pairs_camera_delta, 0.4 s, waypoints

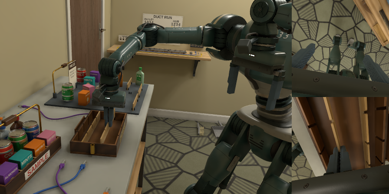R -136 95 944, -7 93 36, -100 -9 4, 3. L 262 -1 655, -6 93 35, -50 -33 80, 110. Base. Camera 1304, 6 -93 -35

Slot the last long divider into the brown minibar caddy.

R: position x=-1 y=+16 z=+6 rotation rx=-1.0 ry=-0.1 rz=+0.2 grip=-3
